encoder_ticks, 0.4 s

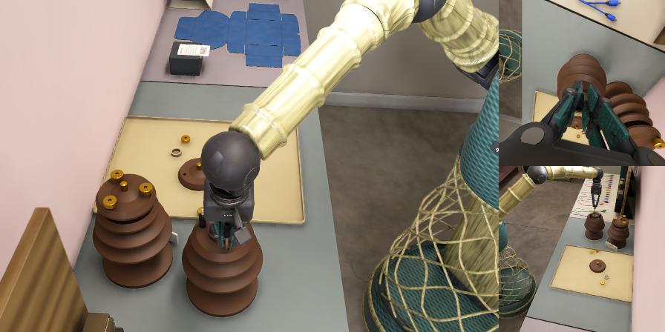R joints 127 -7 15 56 -18 -80 -43, 928 -60 1078, -9 -20 -98, 89 -46 1, 13. Torso joints 602. Base. Camera 1189 420 1765, -39 -62 -69, -87 49 5
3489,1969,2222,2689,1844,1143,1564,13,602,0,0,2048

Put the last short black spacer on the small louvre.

3481,1968,2220,2694,1843,1157,1567,9,601,0,0,2048
